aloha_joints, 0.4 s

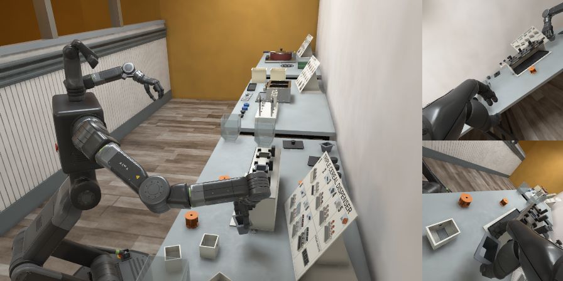R joints 48 57 -19 51 91 -101 -94, 451 -523 125, 0 1 -100, 23 97 1, 64, tips 15 7 124, 23 86 125, 7 86 125, -10 42 57, -22 41 52. L joints 53 94 -38 101 131 -55 -41, 438 396 344, 23 -26 -94, -70 63 -34, 23, tips 15 -27 125, 23 -66 125, 6 -66 125, -10 -41 66, -22 -39 59. Torso joints 259. Base. Camera -18 -1326 831, 38 84 -40, 90 -43 -4
[0.920, 1.635, -0.656, 1.767, 2.280, -0.954, -0.715, 0.24, 0.015, -0.027, 0.125, 0.023, -0.066, 0.125, 0.006, -0.066, 0.125, -0.010, -0.041, 0.066, -0.022, -0.039, 0.059, 0.833, 1.001, -0.327, 0.890, 1.593, -1.764, -1.641, 0.67, 0.015, 0.007, 0.124, 0.023, 0.086, 0.125, 0.007, 0.086, 0.125, -0.010, 0.042, 0.057, -0.022, 0.041, 0.052, 0.259, 0.000, 0.000, 0.000]

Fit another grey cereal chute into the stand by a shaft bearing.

[0.918, 1.635, -0.659, 1.767, 2.281, -0.951, -0.718, 0.24, 0.015, -0.028, 0.125, 0.023, -0.066, 0.126, 0.006, -0.066, 0.125, -0.010, -0.041, 0.065, -0.022, -0.039, 0.059, 1.027, 0.986, -0.362, 0.993, 1.577, -1.805, -1.331, 0.52, 0.015, 0.015, 0.124, 0.024, 0.083, 0.125, 0.006, 0.083, 0.125, -0.010, 0.041, 0.058, -0.021, 0.042, 0.052, 0.260, 0.000, 0.000, 0.000]
